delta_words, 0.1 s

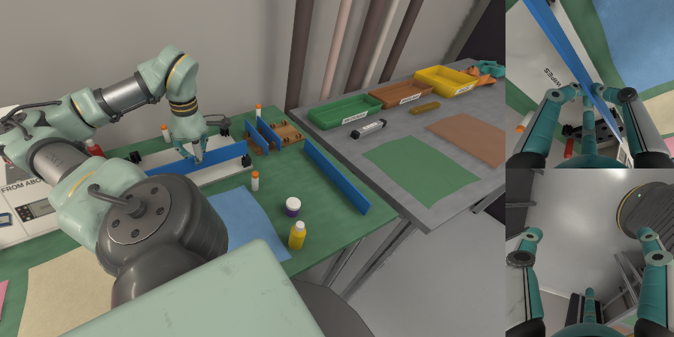R 466 276 -442, 0 100 0, -47 0 88, 142, tips 0 -82 147, 71 41 147, -71 41 147. L -153 425 462, 0 100 0, 48 0 -88, 0, tips 0 10 146, 6 -5 144, -4 -5 145. Base. Head 62 45. Camera 526, 0 71 71, 100 0 0

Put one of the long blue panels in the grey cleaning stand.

L left 4 down 4 near 1 tipnear 1 ccw 1 tipleft 2 open 33t500472481i471518472m530520470 B500500500
